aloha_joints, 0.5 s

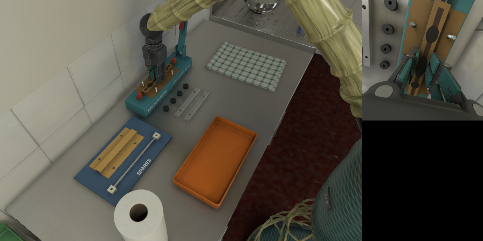R joints 137 6 -16 88 9 -49 87, 811 -425 79, 0 0 -100, 95 -31 0, 23. Torso joints 608. Base. Camera 520 365 832, 15 -60 -78, -97 -23 -1
[2.385, 0.104, -0.283, 1.534, 0.151, -0.863, 1.513, 0.21, 0.608, 0.000, 0.000, 0.000]

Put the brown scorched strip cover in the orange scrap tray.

[2.398, 0.101, -0.287, 1.531, 0.150, -0.878, 1.514, 0.14, 0.608, 0.000, 0.000, 0.000]
